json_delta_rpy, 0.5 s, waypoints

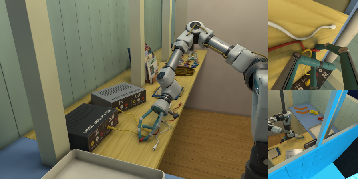R 505 119 5, 26 77 -59, 19 56 81, 39, tips 0 52 156, 11 6 200, -11 7 200. Camera 237 888 553, 35 -87 -36, -93 -36 -3

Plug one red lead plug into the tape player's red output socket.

{"arm": {"position": {"x": -0.1, "y": 0.0, "z": -0.9}, "rotation": {"roll": -0.1, "pitch": 0.1, "yaw": 0.0}, "grip": 0.12, "thumb": {"thumb_x": 0.0, "thumb_y": -0.1, "thumb_z": 0.7}, "index": {"index_x": -15.3, "index_y": -8.2, "index_z": -4.5}, "middle": {"middle_x": 15.9, "middle_y": -10.3, "middle_z": -5.3}}}
